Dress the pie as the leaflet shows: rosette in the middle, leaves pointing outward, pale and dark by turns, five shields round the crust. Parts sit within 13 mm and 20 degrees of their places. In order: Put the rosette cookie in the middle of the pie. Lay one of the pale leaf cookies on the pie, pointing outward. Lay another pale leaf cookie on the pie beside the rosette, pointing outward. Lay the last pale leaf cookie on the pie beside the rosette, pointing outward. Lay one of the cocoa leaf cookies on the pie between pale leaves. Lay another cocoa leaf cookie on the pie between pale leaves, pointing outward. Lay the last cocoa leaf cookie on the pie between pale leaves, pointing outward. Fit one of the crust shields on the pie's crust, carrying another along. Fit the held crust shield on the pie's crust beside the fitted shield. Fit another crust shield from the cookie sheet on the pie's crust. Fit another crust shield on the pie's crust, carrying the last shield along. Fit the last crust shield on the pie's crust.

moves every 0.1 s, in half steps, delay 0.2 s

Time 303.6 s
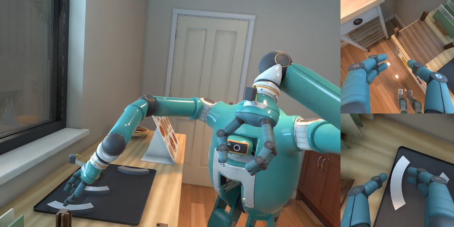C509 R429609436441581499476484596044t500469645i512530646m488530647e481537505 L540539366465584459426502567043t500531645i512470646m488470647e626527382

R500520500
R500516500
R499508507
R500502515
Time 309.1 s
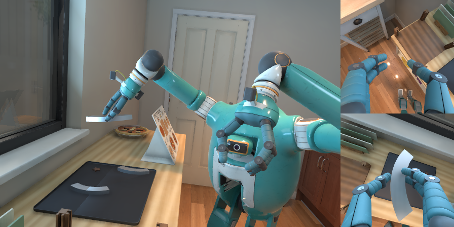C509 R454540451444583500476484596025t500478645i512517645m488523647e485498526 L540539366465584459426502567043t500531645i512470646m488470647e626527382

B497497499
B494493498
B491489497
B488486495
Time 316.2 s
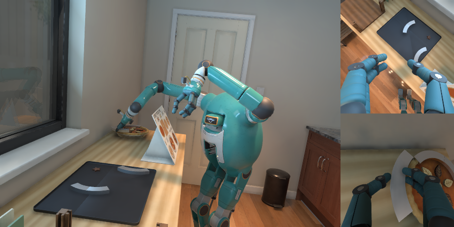C509 R424603654449575543527466590026t500478645i512519646m488523647e485526688 L516539503457584467441502581043t500531645i512470646m488470647e603527501

R514508531
R512506531
R510506525503498501500
R508506519
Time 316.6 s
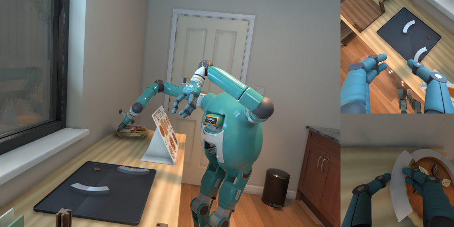C509 R426604659449574544527465590026t500478645i512519646m488523647e486526692 L516539503457584467441502581043t500531645i512470646m488470647e603527501

R505510511
R502514506
R503512505500502500500
R503506508498502501500
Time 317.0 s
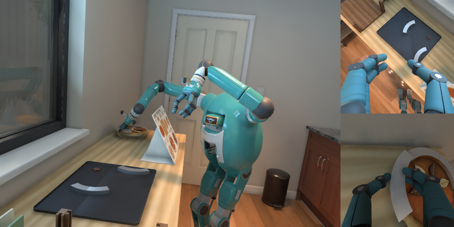C509 R428606663448573544526464590026t500478645i512519646m488523647e487526695 L516539503457584467441502581043t500531645i512470646m488470647e603527501

R502504506494502502500
R502504506491502504500
R499504506487502506500
R498506504484502509500
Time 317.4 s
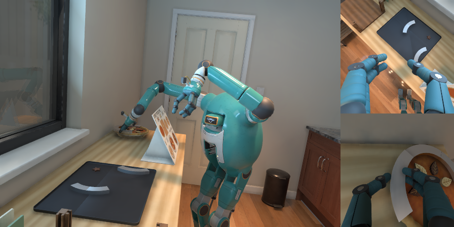C509 R428608664448574543528467590026t500478645i512519646m488523647e487527696 L516539503457584467441502581043t500531645i512470646m488470647e603527501

R498508501484502509500
R497506502487502506500
R498502501492502503500
hold
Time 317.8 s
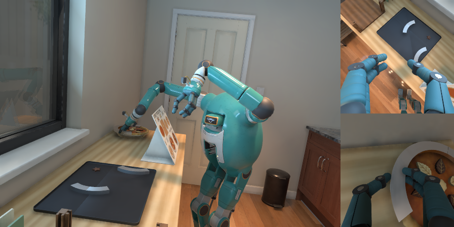C509 R428609664444575536531479593026t500478645i512519646m488523647e488527701 L516539503457584467441502581043t500531645i512470646m488470647e603527501

hold
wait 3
R500502500
hold
hold
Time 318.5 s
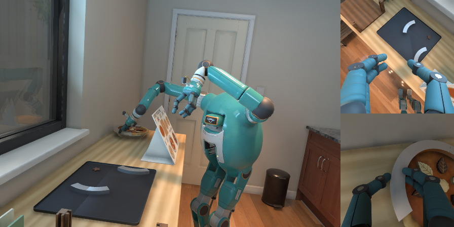C509 R428609665444575534532481593026t500478645i512518646m488523647e489527702 L516539503457584467441502581043t500531645i512470646m488470647e603527501

R499502503t500504499i500499500m500493498
Rt500501500i500499500m500498500
Rt500499500i500501500m500501500
R500498500t500498500i500503500m500502500
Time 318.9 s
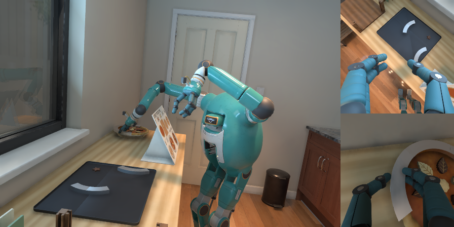C509 R428610665444575534532481593026t500478645i512518646m488523647e489527702 L516539503457584467441502581043t500531645i512470646m488470647e603527501

R500486500t500497500i500505501m500504500
R500472500t500496500i500505501m500504500
R501460497500496500500t500494500i500509501m500505500
R502448496499490498500i500508500
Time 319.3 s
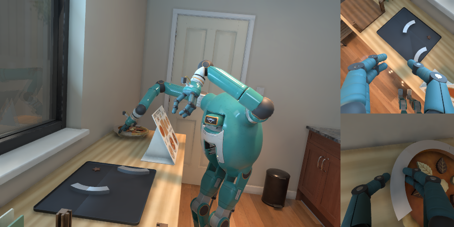C509 R428609665444575534532481593030t500475645i512520646m488525647e489526703 L516539503457584467441502581043t500531645i512470646m488470647e603527501

R502428496498486497500e522464531
R503412493495480496500e530456540
R506404488495476496500t500499500m500500499
R507400483495476496500
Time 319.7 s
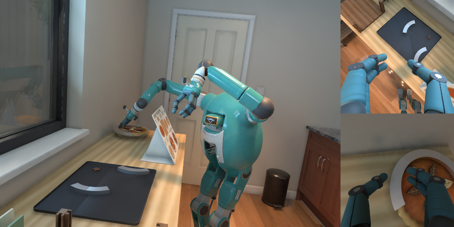C509 R428597664443576530525482595043t500470646i512529647m488530647e492521708 L516539503457584467441502581043t500531645i512470646m488470647e603527501

R508402477497476495500
R511402470497476495500
R514408461497476495500
R519412453495476496500
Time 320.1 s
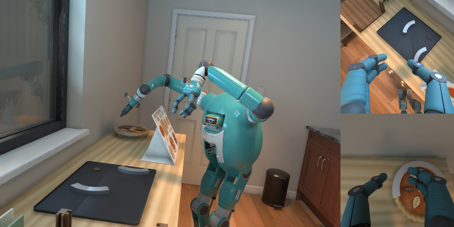C509 R430575660441579516507485599044t500469646i512530647m488530646e499514715 L516539503457584467441502581043t500531645i512470646m488470647e603527501

R522420444495476496500
R525428434495474496500
R526438426498474497500e497470468
R529446419496476498500e494470463
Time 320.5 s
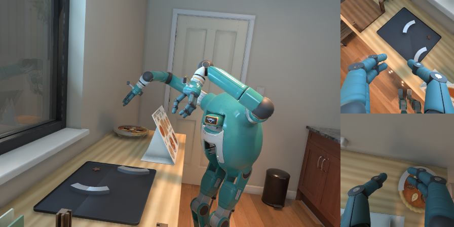C509 R434555649442581502488489599044t500469646i512530647m488530646e500510716 L516539503457584467441502581043t500531645i512470646m488470647e603527501

R533458414495476496500
R533470411497476495500
R534480408495476496500
R534486406495476496500
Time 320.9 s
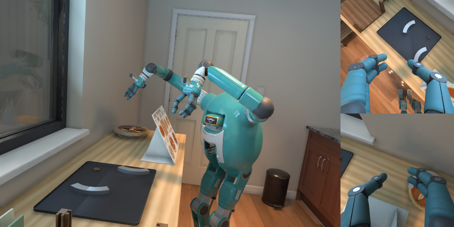C509 R440543631445583489469492595044t500469646i512530647m488530646e499504708 L516539503457584467441502581043t500531645i512470646m488470647e603527501

R532494412495476496500
R528496422495478496500
R517500454e495494472
R505500487499496498500e500494490
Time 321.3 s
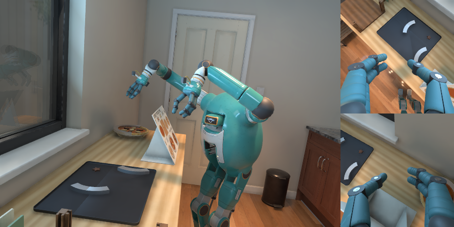C509 R448540611451584476452496588044t500469646i512530647m488530646e495502697 L516539503457584467441502581043t500531645i512470646m488470647e603527501

Re500500500
R499500503
hold
hold
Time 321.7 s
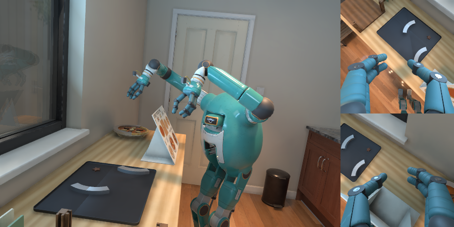C509 R450540605453584473447498585044t500469646i512530647m488530646e495501693 L516539503457584467441502581043t500531645i512470646m488470647e603527501

B500501499
B501504497
B501506496
B502509494
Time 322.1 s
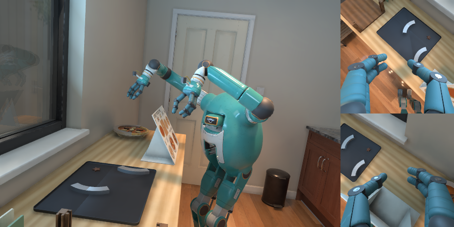C509 R450540605453584473447498585044t500469646i512530647m488530646e495502693 L516539503457584467441502581043t500531645i512470646m488470647e603527501

B502511492
B503514490
B503516489
B504518487
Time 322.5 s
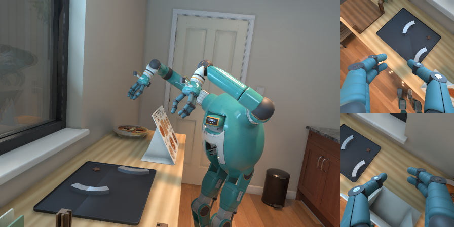C509 R451540604453584474449498586044t500469646i512530647m488530646e497502692 L515539501456584468443502582043t500531645i512470646m488470647e602527497

B504520486
B505523484
B505525483
B506527481
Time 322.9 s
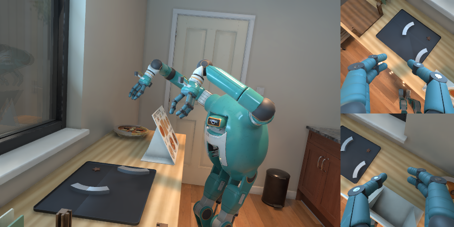C509 R453540603452584475452498588044t500469646i512530647m488530646e503502688 L513539497455584469446502584043t500531645i512470646m488470647e600527490

B506528480
B506530479
B507531478
B507533476
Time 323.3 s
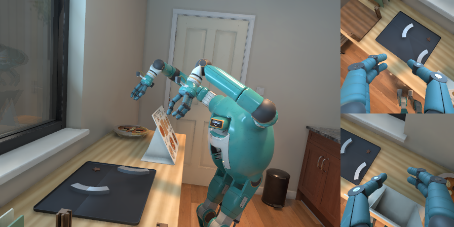C509 R456540600450584478458498591044t500469646i512530647m488530646e510502683 L509539491453584472451502587043t500531645i512470646m488470647e596527479

B507534475
B508535475
B508537474
B508538474
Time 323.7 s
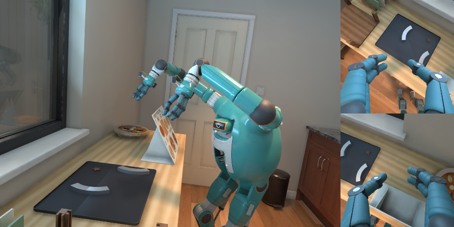C509 R459540597449584482465498593044t500469646i512530647m488530646e519502676 L504539484451584476458502591043t500531645i512470646m488470647e590527466

B508538473
B509538473
B509539472
B509539472
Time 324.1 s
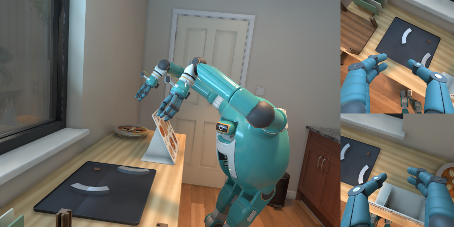C509 R463540593447584486472498596044t500469646i512530647m488530646e529502666 L498539476449584480466502594043t500531645i512470646m488470647e582527452

B508539472
B508539473
B508538473
B509538473
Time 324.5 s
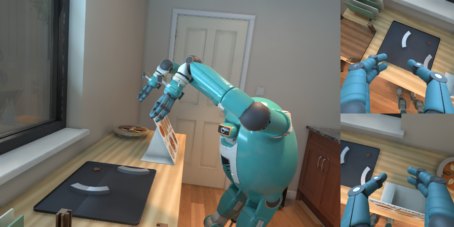C509 R466540588447584491481498598044t500469646i512530647m488530646e538502656 L491539470448584484474502597043t500531645i512470646m488470647e572527438

B509538473
B508537473
B508536474
B507535475
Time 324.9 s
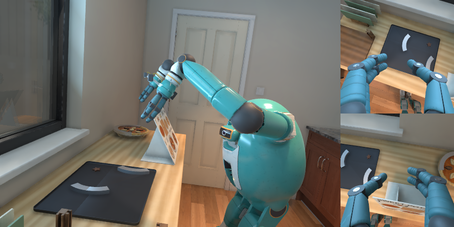C509 R468540584446584496489498599044t500469646i512530647m488530646e546502645 L483539463447584489482502598043t500531645i512470646m488470647e562527425

B507533476
B507532477
B507531479
B506529480
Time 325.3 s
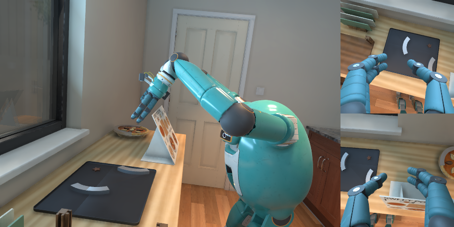C509 R470540580446584500497498600044t500469646i512530647m488530646e553502635 L476539458446584493490502599043t500531645i512470646m488470647e551527414

B506527480
B505526481
B505524483
B505522485
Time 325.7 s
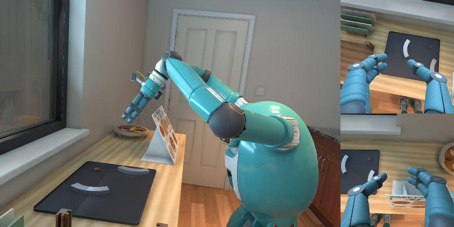C509 R472540576446584503503498600044t500469646i512530647m488530646e557502626 L470539455446584496496502600043t500531645i512470646m488470647e542527405

B504519487
B503517488
B503515489
B503512491
